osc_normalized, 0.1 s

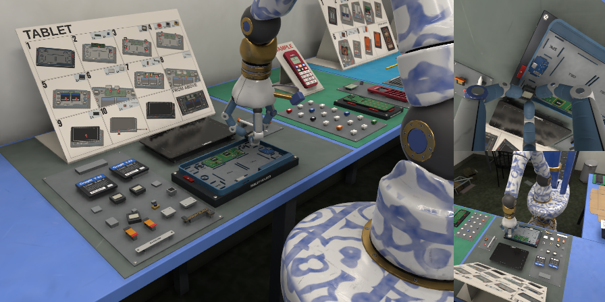R 487 -104 38, 14 -6 -99, 6 100 -5, 23, tips 0 -21 132, 18 9 132, -15 9 133. Base. Camera -84 497 419, 65 -61 -45, -68 -73 -1

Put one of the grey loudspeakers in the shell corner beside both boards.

[0.001, -0.001, -0.025, -0.008, -0.027, -0.001, 0.89, 0.000, 0.000, 0.000, 0.000, 0.000, 0.000, 0.000, 0.000, 0.000, 0.000, 0.000, 0.000]
